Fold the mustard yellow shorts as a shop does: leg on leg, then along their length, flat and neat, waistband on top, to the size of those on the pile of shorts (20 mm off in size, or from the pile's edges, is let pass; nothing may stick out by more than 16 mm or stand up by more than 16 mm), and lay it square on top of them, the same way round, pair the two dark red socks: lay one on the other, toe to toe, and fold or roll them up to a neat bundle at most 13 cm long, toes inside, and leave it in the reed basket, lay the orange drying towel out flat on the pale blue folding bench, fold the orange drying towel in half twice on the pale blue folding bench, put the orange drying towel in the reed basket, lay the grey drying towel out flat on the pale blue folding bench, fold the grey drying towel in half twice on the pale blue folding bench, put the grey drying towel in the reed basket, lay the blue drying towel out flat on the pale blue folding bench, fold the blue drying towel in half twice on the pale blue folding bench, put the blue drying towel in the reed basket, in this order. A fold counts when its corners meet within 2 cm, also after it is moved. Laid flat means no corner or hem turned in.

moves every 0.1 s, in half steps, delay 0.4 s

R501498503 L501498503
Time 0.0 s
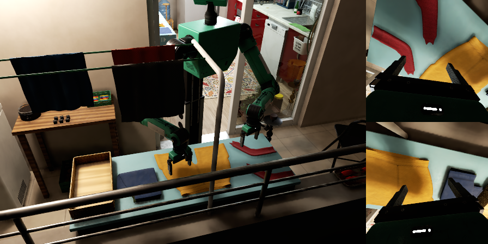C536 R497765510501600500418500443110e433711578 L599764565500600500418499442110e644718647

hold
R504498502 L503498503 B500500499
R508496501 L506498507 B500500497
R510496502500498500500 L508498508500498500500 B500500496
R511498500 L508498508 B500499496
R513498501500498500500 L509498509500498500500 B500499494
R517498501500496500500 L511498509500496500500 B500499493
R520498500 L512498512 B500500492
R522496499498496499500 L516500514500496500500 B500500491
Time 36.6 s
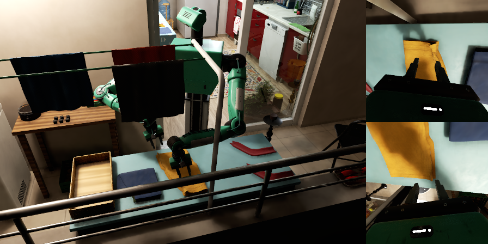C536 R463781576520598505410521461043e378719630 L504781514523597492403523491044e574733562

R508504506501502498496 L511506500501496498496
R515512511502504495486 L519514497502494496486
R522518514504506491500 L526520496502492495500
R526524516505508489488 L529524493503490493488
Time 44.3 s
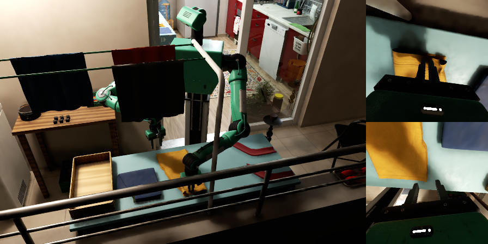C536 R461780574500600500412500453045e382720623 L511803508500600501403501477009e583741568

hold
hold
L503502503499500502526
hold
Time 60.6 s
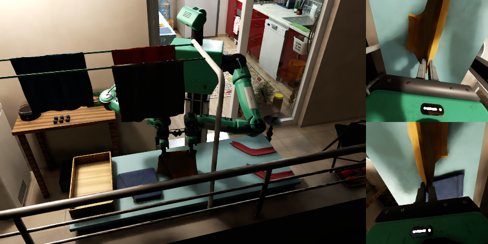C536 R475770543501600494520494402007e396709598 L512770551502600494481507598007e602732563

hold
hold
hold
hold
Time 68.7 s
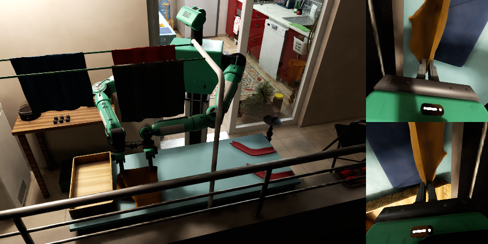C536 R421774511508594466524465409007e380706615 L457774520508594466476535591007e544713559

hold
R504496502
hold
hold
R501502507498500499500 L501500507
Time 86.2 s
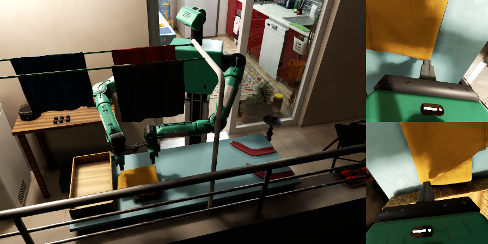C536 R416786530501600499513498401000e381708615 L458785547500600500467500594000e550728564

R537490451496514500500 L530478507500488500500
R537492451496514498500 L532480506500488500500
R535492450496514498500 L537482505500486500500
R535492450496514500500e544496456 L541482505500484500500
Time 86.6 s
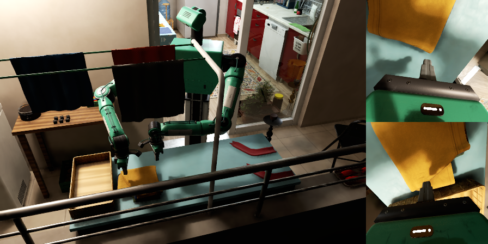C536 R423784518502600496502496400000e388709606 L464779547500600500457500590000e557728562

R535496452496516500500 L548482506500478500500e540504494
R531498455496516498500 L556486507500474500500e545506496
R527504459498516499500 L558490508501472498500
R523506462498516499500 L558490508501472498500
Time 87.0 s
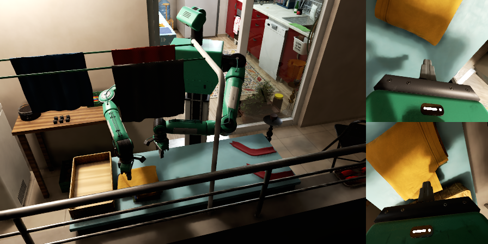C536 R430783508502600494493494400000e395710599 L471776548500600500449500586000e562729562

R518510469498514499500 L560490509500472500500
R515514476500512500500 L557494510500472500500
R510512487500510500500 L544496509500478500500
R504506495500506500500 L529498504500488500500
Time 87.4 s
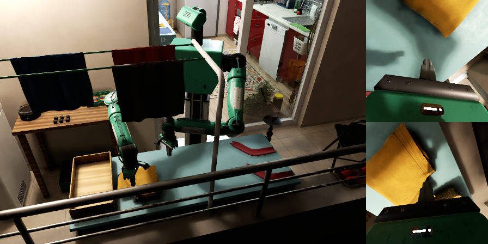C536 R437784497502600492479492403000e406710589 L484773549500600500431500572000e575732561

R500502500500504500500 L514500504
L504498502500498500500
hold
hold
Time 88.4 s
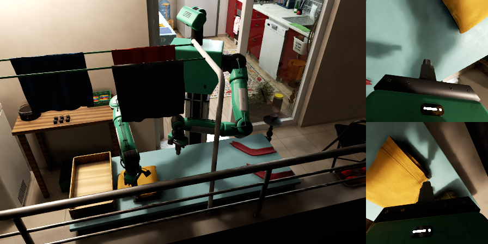C536 R439787493502600492471493405000e412711586 L494772550500600500420500559000e584735563

hold
R503500503500492500500
R505502504502484501510
R506506507505478502506
R508508508505474502500
R506508507505472502505
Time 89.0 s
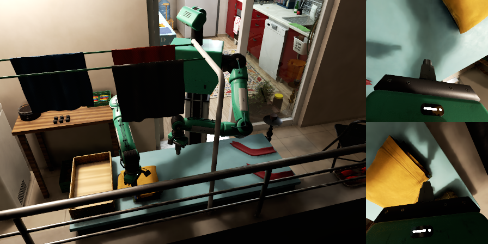C536 R439787494502600492472493404000e412712586 L494772550500600500420500559000e584735563

R504508506505472502500
R503510503505474504500
R501514503503476503500
R496518500502482501500
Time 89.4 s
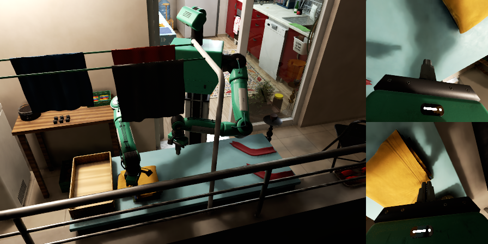C536 R440789494502600495487496401002e414712585 L494772550500600500420500559000e584735563

R495520502500488500500
R497514503500492500500
R495508502500494500500
hold
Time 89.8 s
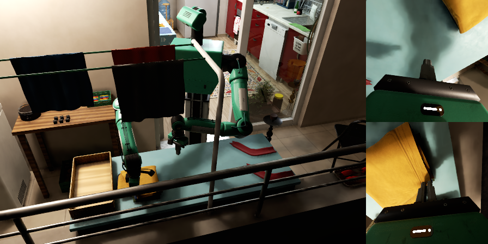C536 R440792495500600499507499400005e418712584 L494772550500600500420500559000e584735563

hold
hold
R501500503
R501504503
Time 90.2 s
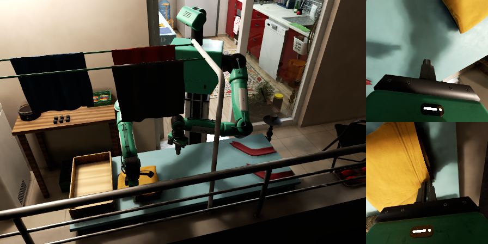C536 R439796495500600500514500401005e420714583 L494772550500600500420500559000e584735563

R501508503
R502508501
R504508502
R503508503
hold
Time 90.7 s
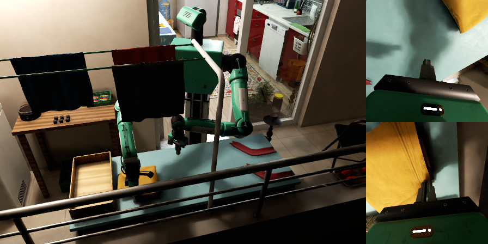C536 R438796495500600500515500401005e420714583 L494772550500600500420500559000e584735563

hold
R501508503
hold
hold
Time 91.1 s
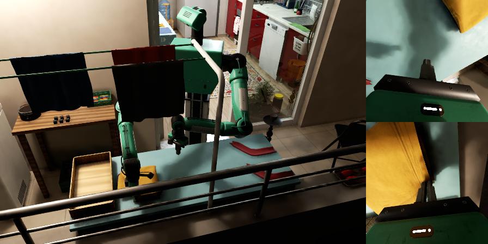C536 R438798495500600500514499401005e421715583 L494772550500600500420500559000e584735563

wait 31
R501490503
R502478505499500502500
R501466507499502502500
R501454512497506501505
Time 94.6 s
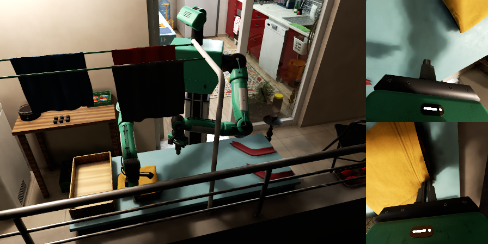C536 R438798494501600500514500401005e422715583 L494772550500600500420500559000e584735563

R502458516496514498500
R500472524495522498503
R501482533493526497500
R501482542492526494503
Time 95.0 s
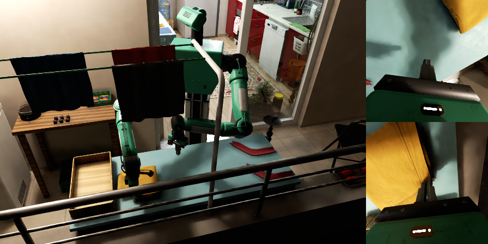C536 R438793495500600499513499401005e418713584 L494772550500600500420500559000e584735563

R500482550494526495500
R499480556493526497503
R501482557493524497500e450498543
R502484555495522496500
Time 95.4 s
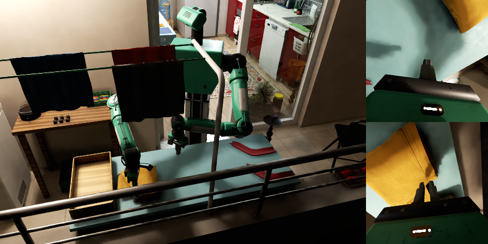C536 R438787500501600494497494400016e408712589 L494772550500600500420500559000e584735563

R501488542497516497500
R501492527498508499500
R501496512500504500500
R503498503500502500500
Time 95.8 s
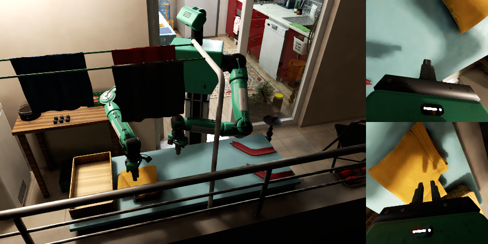C536 R438783512503599488477489403019e395713600 L494772550500600500420500559000e584735563

hold
hold
hold
hold
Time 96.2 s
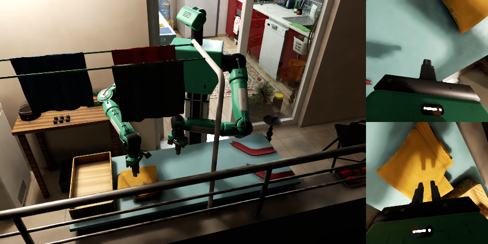C536 R438782517503599486471488405019e390713605 L494772550500600500420500559000e584735563

hold
hold
R502496501
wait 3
R504494515502492501503
R507488534504484502505
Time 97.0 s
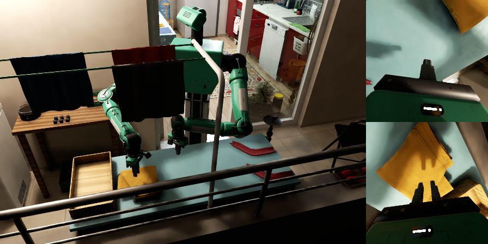C536 R438782517503599486471488405019e391713605 L494772550500600500420500559000e584735563

R509482550507478503500
R509478559509474504503
R510478561509472504500
R509478563509472504504
R511478564509470504500
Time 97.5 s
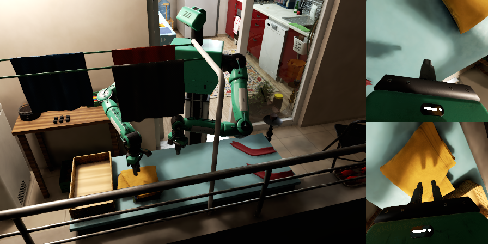C536 R438781520503599488477489403024e389712607 L494772550500600500420500559000e584735563

R510480561509472504500
R508484547507480503500
R507488529504488502500
R505494513503494499500
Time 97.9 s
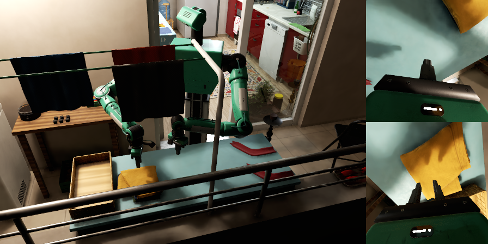C536 R440776533502600495497495400031e384709611 L494772550500600500420500559000e584735563

hold
hold
hold
B500500501
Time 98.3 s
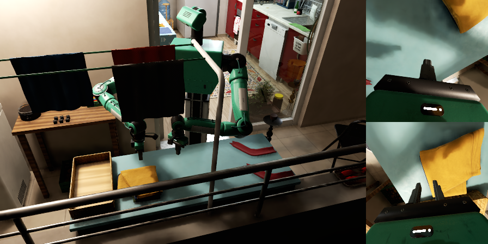C536 R442773543500600499514499401031e381707614 L494772550500600500420500559000e584735563

B500503507
B499508519
B497513532
B496517545
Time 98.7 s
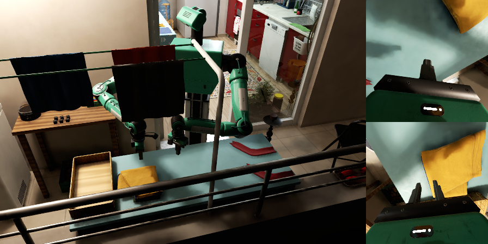C536 R442773543500600500515500401031e381707614 L494772550500600500420500559000e584735563

B496521555
R503496503 L503498503 B495525563
B494527569
B494528573
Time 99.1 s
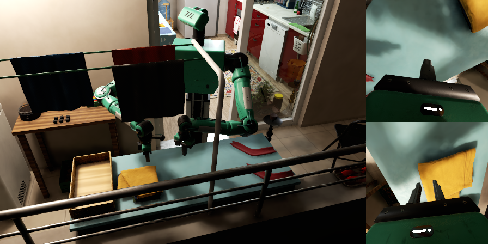C536 R455773537501600500522500402031e388707606 L506772548500600500415500553000e594735567

B494528574
B494528572
B495526567
B495523559
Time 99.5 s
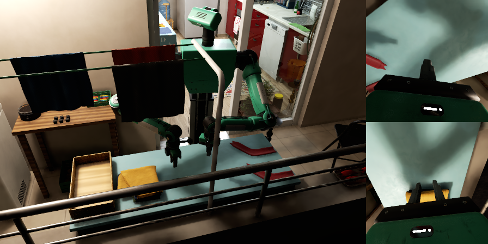C536 R495773527500600500541500409031e413707582 L543772548500600500406500535000e623736582

B496520551
B497515540
B498510527
B499505513
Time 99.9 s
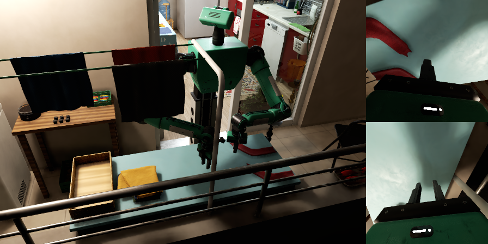C536 R542773525500600500561500421031e454707558 L584772556500600500401500513000e657736612

hold
hold
R508498506 L515498500500498500510 B500500500
R524498515 L539498500500496500500
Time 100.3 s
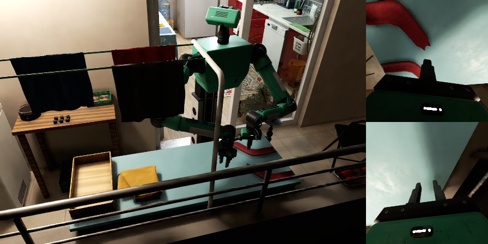C536 R560773527500600500567500426031e469707552 L599772562500600500400500504000e666736623

R538498523499498502500 L560500498500496500500
R543500526 L571502497500494500505
R543500526500498500500 L573502493500492500500
R542502528 L572502490500492500507
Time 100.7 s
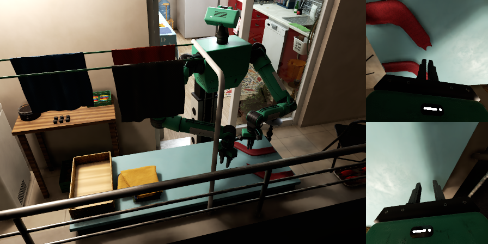C536 R561773527501600500567500426031e470708552 L601772562500600500400500503010e668735624

R544504528500496500500 L573504489500494500500
R544504528 L572506486500494500507
R546504529498498499500 L571506483498492499500
R547506532 L571508483498490499503
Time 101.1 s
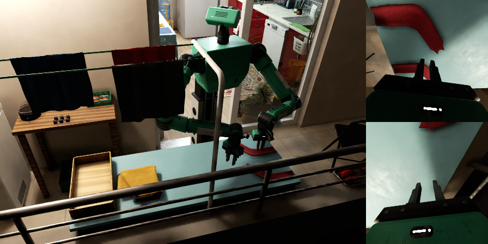C536 R572773533500600500568500427031e479711550 L618773559500600500400500497022e677733630

R549508533500498500500 L568510480500490500500
R549512533500496500500 L568512475500492500500
R549516533 L564516474500492500500
R547520532500496500500e550512500 L562520473498490499500
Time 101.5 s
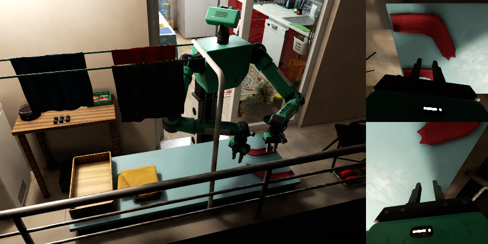C536 R580775538500600500570500428031e486713549 L632774556500600500400500492032e682732633

R547524532 L559524470499490497500
R547528532499498497500 L556528468501492498500
R544534533501498498500 L551532464500492500500
R541534531500496500500 L547534464498492499500e488490477
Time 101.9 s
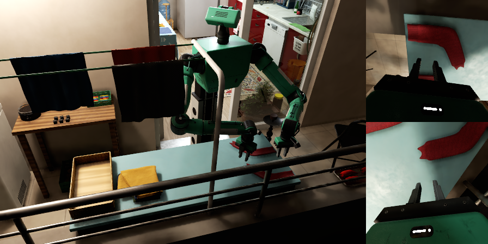C536 R593779546500600500572500430031e499717549 L649779549500600500401500484032e686729635

R531528525 L534526473498494499500
R519516515 L520514485498496499500
R506506507 L507504494
hold
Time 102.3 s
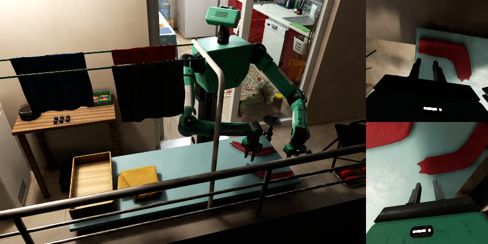C536 R602785552500600500573500432031e507721550 L659785542500600501402500479032e684729633

hold
L497498501
hold
hold
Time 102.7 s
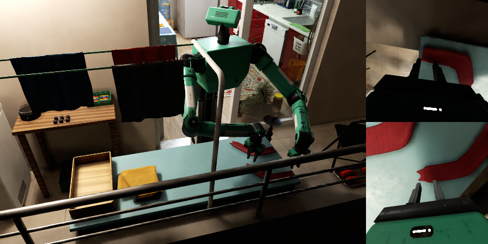C536 R606789555500600500574500432031e512723552 L663788538500600500403500476032e683728630

L497498501
R497498501
L497496501
hold
L497498501
hold
R500502500 L497502501
R501510498 L495510502
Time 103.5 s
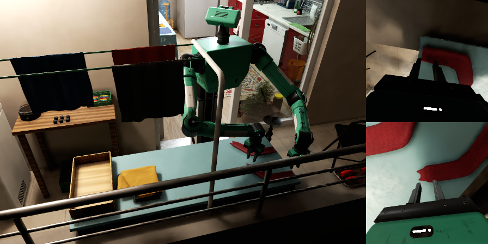C536 R605789555500600500574500432031e512723552 L663788538500600500403500476032e683727630

R503520499 L493522501
R505530498 L491530500
R506534496 L490532502
R504534495 L492536503500498500500
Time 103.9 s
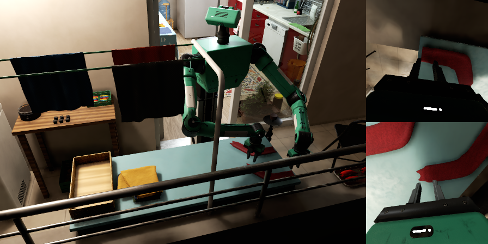C536 R606789554500600500574500432031e512723552 L663789538500600500403500476032e683728630

R503534497 L495536502
R502536501 L497534501500500500500
R499530502 L499528502
R497520501 L498518504
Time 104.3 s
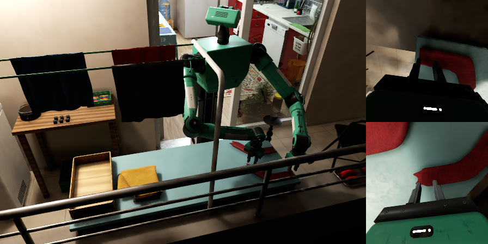C536 R607797553500600500574500432031e514726554 L661797538500600500403500476032e679731630

R497510501 L497508501500500500500
L499502502
hold
hold
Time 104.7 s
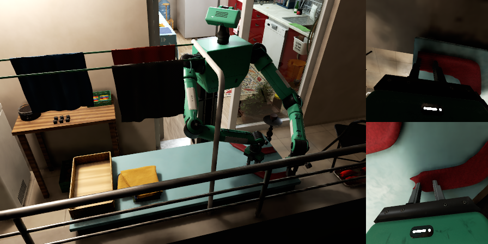C536 R607804553500600500574500432031e515729556 L661804538500600500403500476032e677732629

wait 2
R499500502 L499500502
R499502502 L499502502
R499504502 L497504501
R499504502 L497504501
R499504502 L498504504
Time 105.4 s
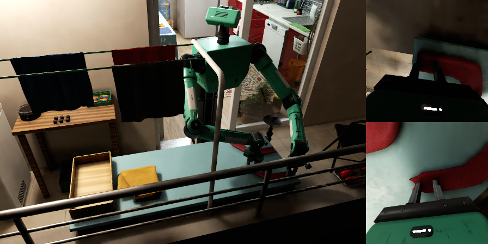C536 R607805553500600500574500432031e515729556 L661804538500600500403500476032e676733629

hold
R499504502 L499504502
hold
hold
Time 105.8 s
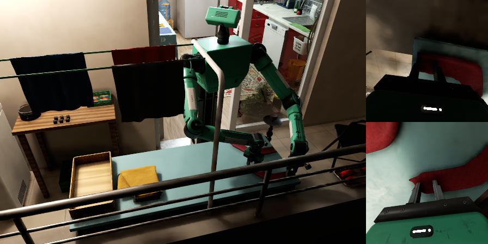C536 R607806553500600500574500432031e516730556 L661805538500600500403500476032e676733629

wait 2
R499502502500500500490 L499504502500500500490
R499502502500500500490 L499502502500500500490
hold
R497504501 L498504504
R497504501500500500493 L498504504500500500492
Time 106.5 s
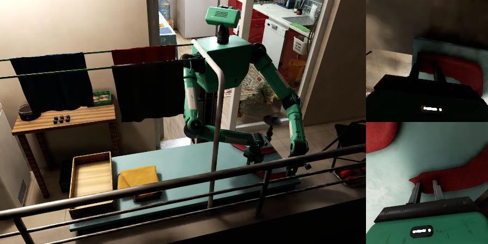C536 R607806553500600500573500432030e516730556 L661805538500600500403500476029e676733629

hold
R497502503
hold
R497504501502500501494 L501502503500500500494
